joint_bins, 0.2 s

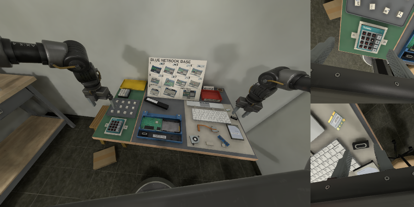R joints 103 66 -125 80 -68 9 -42, 470 -599 56, 0 0 -100, -56 -83 0, 48. L joints 115 26 -125 99 -64 19 -33, 545 238 166, 0 0 -100, -24 -97 0, 110. Torso joints 764. Base. Camera 129 -9 608, 67 -7 -74, -11 -99 0

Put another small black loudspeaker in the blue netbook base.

119 127 130 126 136 126 138 111 128 128 128 128 128 128 128 255 128 128 128 128
